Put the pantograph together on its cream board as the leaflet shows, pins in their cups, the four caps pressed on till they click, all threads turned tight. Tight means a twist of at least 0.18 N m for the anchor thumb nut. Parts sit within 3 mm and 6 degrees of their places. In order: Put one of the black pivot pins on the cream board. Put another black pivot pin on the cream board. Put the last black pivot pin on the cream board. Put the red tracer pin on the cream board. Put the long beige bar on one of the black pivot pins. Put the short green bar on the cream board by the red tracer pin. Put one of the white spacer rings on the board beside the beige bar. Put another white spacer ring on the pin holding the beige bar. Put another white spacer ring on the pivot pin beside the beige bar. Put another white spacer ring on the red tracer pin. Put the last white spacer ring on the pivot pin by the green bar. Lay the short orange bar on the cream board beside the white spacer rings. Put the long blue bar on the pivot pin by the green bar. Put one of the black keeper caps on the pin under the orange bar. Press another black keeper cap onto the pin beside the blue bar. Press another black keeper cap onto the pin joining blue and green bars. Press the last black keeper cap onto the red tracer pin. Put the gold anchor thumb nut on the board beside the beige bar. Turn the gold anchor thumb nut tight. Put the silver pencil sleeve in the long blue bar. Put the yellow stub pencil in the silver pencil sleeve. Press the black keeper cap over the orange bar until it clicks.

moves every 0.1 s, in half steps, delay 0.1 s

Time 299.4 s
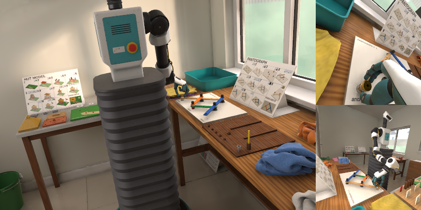C521 R521646688500600500600500497031t515524624i524570625m506570626r490541563l478539558e496592610

R500494496502382499500r500500502
R501496497502382499500r500500502l501500501
R499496498502382499500
R500496500502382499500r500499501
R500496500501382502500
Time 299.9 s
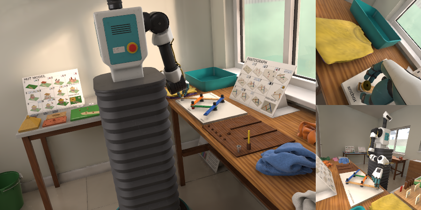C521 R522646687500600499560500580031t515524624i524570625m506570626r490541566l479539559e509598588

R500496500501384502500
R500496500501390502500
R498496501501396502500
R498496501501402502500
R498496501501404502500
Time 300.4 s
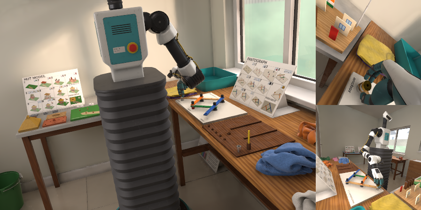C521 R522646687501600499467501594031t515524624i524570625m506570626r490540566l479539559e535589586

R500494500501406502500
R500494500501406502500
R499494503499402503500
R499496503499406503500t500505500i500495500m500494500
R496494502499422503500
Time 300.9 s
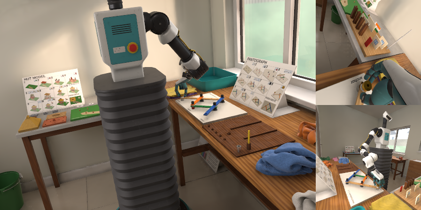C521 R522646687501600500414501551031t515524624i524570625m506570626r490540566l479539559e540583597

R497496499500446500500t500505500i500495500m500494500
R497496499500472500500t500505500i500495500m500494500
Rt500500499i500495500m500494500
Ri500497500m500499500
Rt500507498i499498499m500497498r500500499
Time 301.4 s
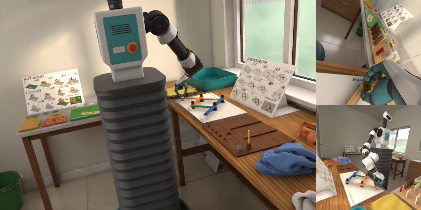C521 R522646688500600501402500521021t515527624i524563626m506562626r490540566l479539559e535581609

Rt501515497i499496498m500495497r500500497l500500498
Rt502520495i498493497m500492496
Ri499492497r500500497l501500497
R496496497500512500500m500491496r500500497
R498496496500548500500t501517495l501501498
R498496496500584500500r500500497l500500498
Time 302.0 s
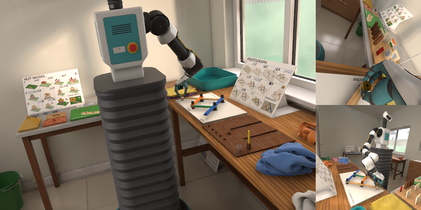C521 R522646688500600500403500523018t515530624i524563625m506562625r490540563l479539556e535581608

R498496496500598500500
R498496496500600500500t502517495i498492498r500501497l500500498
R496496497500598500500
R496496497502598499500t503517495m499490496r500501497l500501498
R496496497502596499500
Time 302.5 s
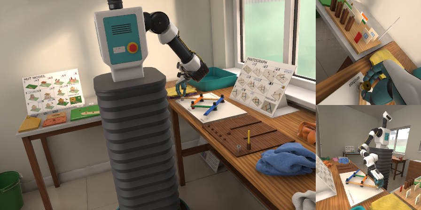C521 R522646687500600499450501586018t514530624i524563625m506563626r490541559l479540553e538587587

R496496497502598499500
R497496499502602499500r500501499l500501499
R497496499501610497500
R497496499499616498500
R497496499499620498500t503516495r500501499l500501499
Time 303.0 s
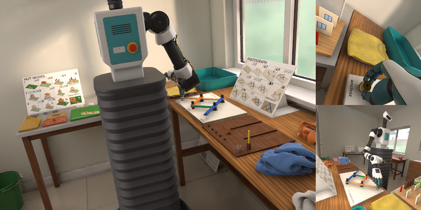C521 R522646687499600500521500598018t515531624i524563626m506563626r490542557l478541552e523595583

R497496499499622498500
R497496499499622498500
R496496500499622498500
R496496500499620498500
R496496500497620499500t501515495m500492496r499501500
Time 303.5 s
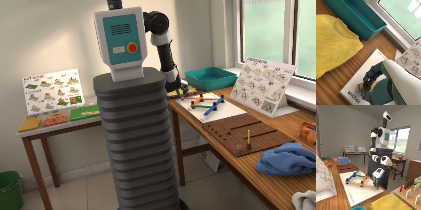C521 R522646687499600501593501537018t516530624i524563625m506562625r490542556l478542551e502597596

R497494499497594499500t500507498i499496499m500496498r500501500
R497494499497558499500t500499500i500501500m500501500r500499500
R497494499497524499500t501498500i500503500m500502500r500499500
Rt501496500i500505500m500504500
Rt501495500i500506500m500506500r500499502l500499501
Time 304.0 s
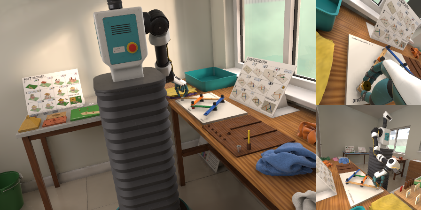C521 R522646687500600500597500474022t515528624i524565626m506565626r490542556l478542551e495590613

Rt500496500i500504500r500499506l501497503
Ri500501500r500499505l501498504
R499498498500488500500t499500500l501498506
R499498498500450500500m501500500r500500502
R498498496500410500500r500500502l500500504
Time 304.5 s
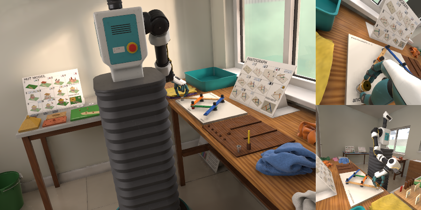C521 R521646688500600500597500476031t515524624i524569626m506570626r490541561l479539555e495590613

R499496494502386499500r500500502l500500502
R500494496502380499500r500500502l500500502
R501496497502380499500r500500502
R500496500502382499500r500500502
R499496498502382499500
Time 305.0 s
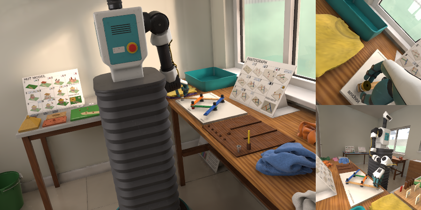C521 R522646687500600499577500564030t515524624i524569626m507570626r490541564l478539559e508598589

R500496500501382502500r500500501
R500496500501384502500
R500496500501388502500
R500496500501396502500
R498494501501400502500
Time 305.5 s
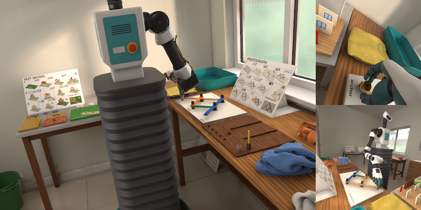C521 R522646687501600499503501600030t515524624i524569626m507570626r490541566l478539560e527593583

R498494501501404502500
R498494501501404502500
R501496502501404502500
R499494503499402503500
R499494503499400503500t500502500i500497500m500497500
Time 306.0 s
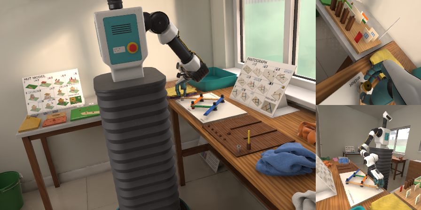C521 R522647687501600500425501567030t515524624i524569626m507570626r490541566l478539560e540583596

R498494501499412503500t500505500i500494500m500494500
R497496499501432502500
R496496497498460501500t500505500i500494500m500494500
Rt500502500i500499500m500494500
Rt500501500i500498500m500498500
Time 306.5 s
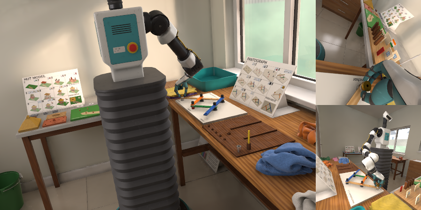C521 R522647687500600500401500517021t515528625i524563626m507564626r490541566l478539560e534580610

R499496498500500500500t501508498i499496499m500497498r500500499l501500499
Rt501514496i499493498m499494497r500500497l501500497
Rm499494497
Rt501513496i499493498m499493497r500500497
R499496498500502500500i499493498m500493497r500500497l501501497
R499496498500530500500t501513496
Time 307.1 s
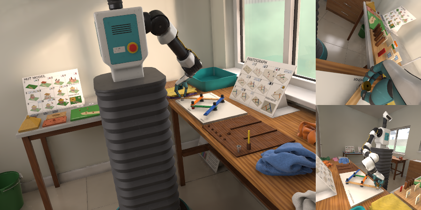C521 R522647687500600500401500516018t515529624i524562626m506562626r490541563l479539557e534580610

R499496498499568498500t501514496m500493497r500500497
R498494496502596499500i498492497r500500497l500500498
R498494496502600499500t501515496m500492497l500500498
R498496496503596501500t501518495i498491497m500491496r500501498l500500498
R497496499502594499500t502517495m500490496l500501498
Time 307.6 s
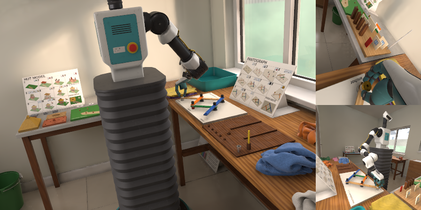C521 R522646687500600499422501563018t514530624i524562625m506563626r490540558l479540553e540583596

R497496499502594499500i498490497r499501498
R497496499500596500500t503517495r499501499
R499496498500600500500
R497496499499604498500
R496496497501612497500r500501499l500501500
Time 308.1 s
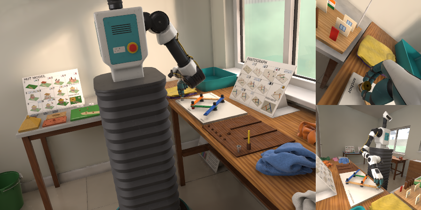C521 R522646687499600500497500600018t514530624i524562626m507563626r490542557l479541551e527593583

R496496497501618497500
R497496499499624498500
R497496499499624498500
R497496499498624496500
R497496499496622497500
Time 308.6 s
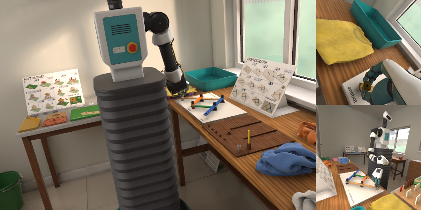C521 R522647687499600501581500559018t515530624i524562626m507563626r490543556l478542551e504598593

R497496499497624499500
R496494497497616499500t502513496i498493498m499492497
R496494497497584499500t501504499i500498499m500497499
R496494497497546499500t500499500i500501500m500501500
R496494497497518499500t500497500i500503500m500503500
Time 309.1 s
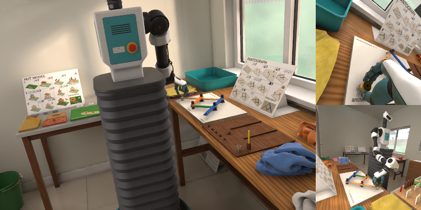C521 R522647687500600501598500481018t515529624i524563626m506563626r490543556l478542551e496591611

Rt500495500i500505500m500505500
R496496497500502500500t501495500i499507500m500507500r500500503l501498502
Rt500497500m500504500r500499504l501497503
Ri500502500r500498507l501498505
R499496498r500499504l500499504
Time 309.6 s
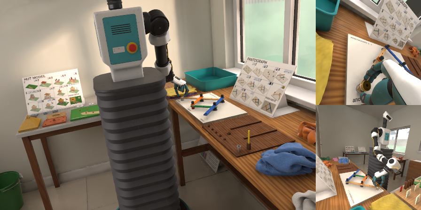C521 R521646687500600500596500473032t515524624i524570626m507570626r490542559l479539553e495590614

R499496498500476500500i500499500r500501504
R499496498500434500500t500501500r500500502l500500502
R500498496500400500500r500500502
R500496496500384500500l501500502
R501494497502380499500r500499501
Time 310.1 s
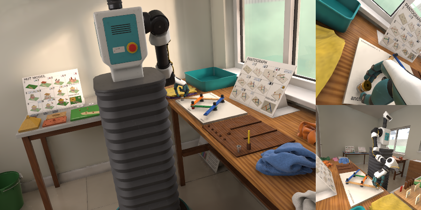C521 R521647687500600499600500507031t515524624i524570626m506570626r490541564l478539558e497594605

R499496498502380499500r500499501l500500502
R499496498502380499500r500499501l500500501
R500496500501380502500
R500494500501382502500
R500496500503386501500
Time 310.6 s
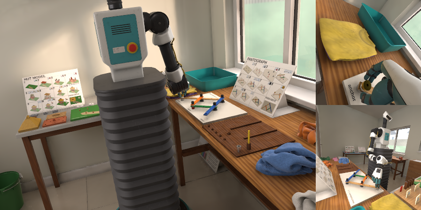C521 R522647687500600499550501586031t515524624i524570626m506570626r490540566l479539560e514597586

R498496501503390501500
R498496501501396502500
R498494501501402502500
R498494501501404502500
R499494503501404502500
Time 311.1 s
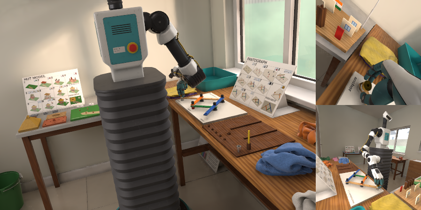C521 R522647687501600499466501594031t515524624i524570626m506570626r490540566l479539560e535589586

R499494503499404503500
R499494503499402503500
R498494501499402503500t500505500i500494500m500494500
R498494501501418502500
R497494499501440502500t500505500i500494499m500494499
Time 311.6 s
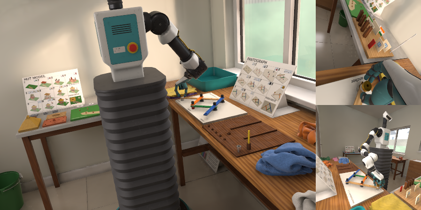C521 R522647687501600500406500535026t515527624i524567626m506567626r490540566l479539560e536581606

R497496499498468501500t500504500i500494499m500494499
Rt500499500i500499500m500494500
Rt500503499i500499500m500499499
Rt501511497i499497499m500497498r500500498l500501498
Rt501517495i499493498m499495497r500500497l501500497
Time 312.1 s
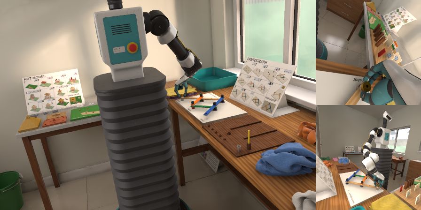C521 R522647687500600500401500516021t515528625i524563626m506563626r490540566l479539560e534580611

Rt501513497i499495498
Ri499494498r500500497l501501497
R497496499502506499500m500494498r500500497l501500497
R499496498502540499500t501513497
R499496498500578500500t501514496i499493498r500500497l500500498
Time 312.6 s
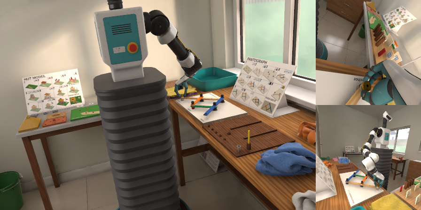C521 R522647687500600500401500517018t515529624i524563625m506563625r490540561l479540555e534581610

R498496496500598500500l500500498
R498496496500600500500t501515495i499492498m500493497r500501497
R496496497502596499500t501517495i498491498m500492497l500501498
R497496499502596499500t502516495m500491496
R497496499502594499500i498491497r499501499
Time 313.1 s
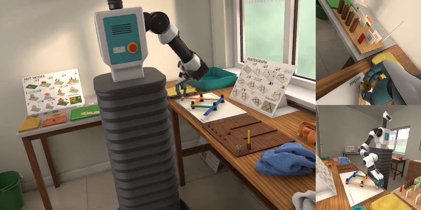C521 R522647687500600499442501582018t514530624i524563626m506563626r490541557l479540552e539586589

R497496499502596499500l500501499
R497496499500598500500
R497496499499604498500r500502499
R497496499499612498500
R497496499499620498500
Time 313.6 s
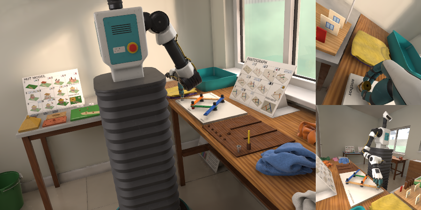C521 R522647687499600500509500600018t514530624i524563625m506563625r490542556l478541551e526594583

R497496499499622498500
R497496499498624496500
R497496499498622496500
R497496499496624497500
R497496499497624499500
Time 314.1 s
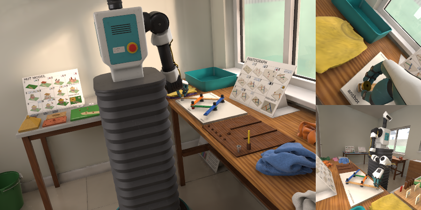C521 R522647687499600501592500539018t514530624i524563625m506563625r490543556l478541551e500596599

R497494499497612499500t502511497i499494498m500494498
R496494497497578499500t501503500i500499500m500499500
R496494497497540499500t500499500i500502500m500502500
Rt500497500i500504500m500504500
Rt501495500i500506500m500505500r500500501l500500501
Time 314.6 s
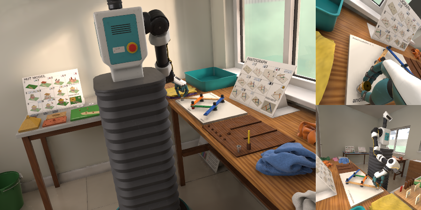C521 R522647687500600501597500474021t514528625i524564625m506565626r490543556l478541551e495590613

Rt501495500i500506500m500505500r500498504l500499503
Rt501497500i500503500m500503500r500499503
Rr500498506l501498506
R499498498500470500500l500500504
R499498498500428500500r500500504l500500503
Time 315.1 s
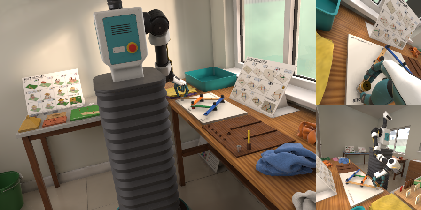C521 R521646687500600500597500474031t515524624i524570625m506570625r490541560l478540554e495590613

R500498496500394500500r500500502l500500502
R500494496500382500500t500501500r500500502
R500494496502380499500r500500502
R501496497502380499500r500500502l501500501
R499498498502378499500
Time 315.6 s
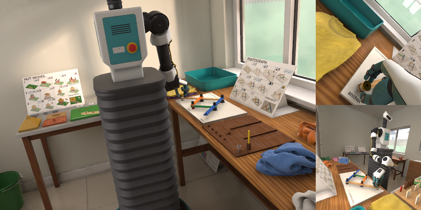C521 R522646687500600499588501548031t515524624i524570625m506570625r490541565l478539558e503597595

R500496500501378502500
R500496500501382502500
R500496500501386502500
R498496501503392501500
R498494501501398502500
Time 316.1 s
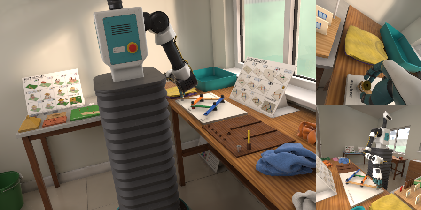C521 R522647687501600499501501600030t515525624i524570625m506570625r490541566l479539559e529592584

R498494501501402502500
R499496503501404502500
R499496503501404502500
R501494502499402503500
R500494500499398503500
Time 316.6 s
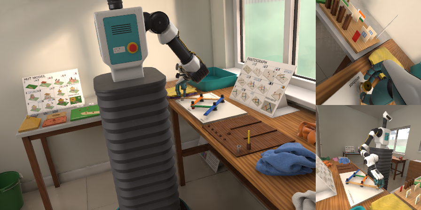C521 R522647687501600500435501576030t515525624i524570625m506570625r490541566l479539559e539585592

R498494501499402503500t500505500i499495500m500495500
R496494500499422503500
R496494500498448501500t500505500i500495500m500494500
R496496497498474501500t500502500i500495500m500494500
R499496498500490500500t500499500i500495500m500494500
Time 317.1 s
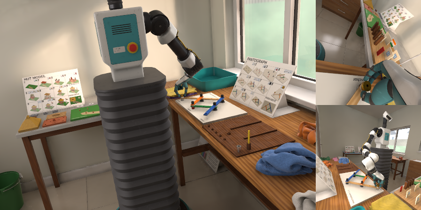C521 R522647687500600500402500518022t515528625i523565625m506565626r490541566l479539559e534581610

R499496498i500497500m500499500
Rt500508498i500498499m500498498r500500499
Rt501515496i499496498m500495497r500500497l500500498
Rt501520494i499493497m499492496
Rr500500497l501500497
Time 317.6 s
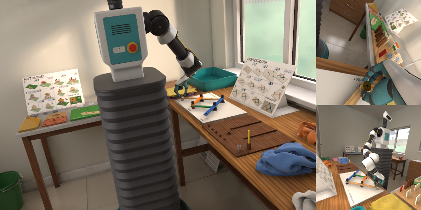C521 R522647687500600500401500513018t515530624i524563625m506563625r490541564l479540558e533580612

R499496498500512500500t501517495i499492497m499491496r500500497
R499496498500548500500r500500497l501500498
R499496498500584500500i498492498r500500497l500500498
R498494496500600500500t502514496i498493498m500493497r500500497l500500498
R498494496502600499500t502515495i498492498m500492497l500500498
